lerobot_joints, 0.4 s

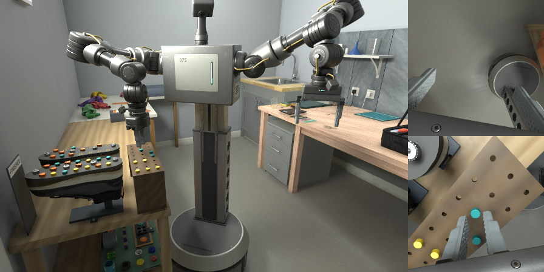R joints 105 19 -113 123 -67 1 -83, 423 -142 194, 1 0 -100, -100 -8 -1, 22. L joints -12 122 5 120 -66 23 130, 366 517 328, 0 0 -100, 0 -100 0, 110. Torso joints 803. Base. Camera 1236 421 569, -89 -31 -34, -33 95 -1
{"right_j1.pos": 104.6, "right_j2.pos": 19.5, "right_j3.pos": -113.5, "right_j4.pos": 123.1, "right_j5.pos": -67.2, "right_j6.pos": 1.4, "right_j7.pos": -83.1, "right_grip.pos": 20, "left_j1.pos": -11.7, "left_j2.pos": 122.3, "left_j3.pos": 5.2, "left_j4.pos": 120.0, "left_j5.pos": -66.2, "left_j6.pos": 22.9, "left_j7.pos": 129.7, "left_grip.pos": 100, "t1.pos": 802.9, "forward.pos": 0.0, "left.pos": 0.0, "turn_left.pos": 0.0}

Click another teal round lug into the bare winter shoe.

{"right_j1.pos": 102.4, "right_j2.pos": 19.1, "right_j3.pos": -114.4, "right_j4.pos": 122.0, "right_j5.pos": -66.8, "right_j6.pos": -0.8, "right_j7.pos": -84.0, "right_grip.pos": 20, "left_j1.pos": -11.7, "left_j2.pos": 122.2, "left_j3.pos": 5.2, "left_j4.pos": 120.0, "left_j5.pos": -66.3, "left_j6.pos": 22.9, "left_j7.pos": 129.7, "left_grip.pos": 100, "t1.pos": 802.9, "forward.pos": 0.1, "left.pos": 0.0, "turn_left.pos": 0.0}
